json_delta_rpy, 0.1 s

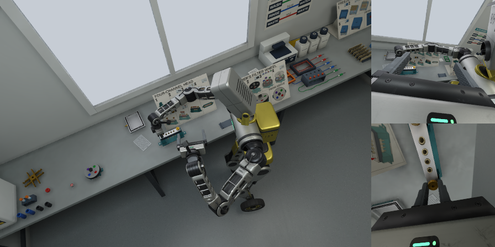R 569 -218 109, 0 0 -100, -24 97 0, 24. L 345 98 559, -5 -97 -25, -100 5 3, 110. Base. Camera 307 735 1629, 4 -55 -83, -98 15 -15

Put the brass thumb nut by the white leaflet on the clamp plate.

{"right": {"position": {"x": -0.2, "y": -0.1, "z": -1.5}, "rotation": {"roll": 0.2, "pitch": -0.3, "yaw": 0.0}, "grip": 0.00}}
